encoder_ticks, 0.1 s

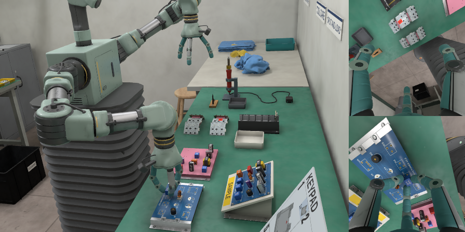R joints 82 66 -89 102 -126 102 64, 459 -401 49, 0 0 -100, -51 86 0, 18, tips 0 -17 146, 15 9 146, -14 8 147. L joints 121 45 -92 109 -107 126 -67, 417 212 311, 0 0 -100, 0 -100 0, 142, tips 0 82 147, 71 -41 147, -71 -41 147. Torso joints 315. Base. Camera 753 -1245 637, -27 89 -37, 96 26 -8
2982,2800,1036,3208,612,3209,2774,18,0,-17,146,15,9,146,-14,8,147,3423,2555,1001,3292,832,3477,1283,142,0,82,147,71,-41,147,-71,-41,147,315,0,0,2048

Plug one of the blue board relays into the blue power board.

2975,2799,1037,3207,610,3201,2779,3,0,-15,146,13,7,146,-11,7,145,3423,2555,1001,3292,832,3477,1283,142,0,82,147,71,-41,147,-71,-41,147,315,0,0,2048
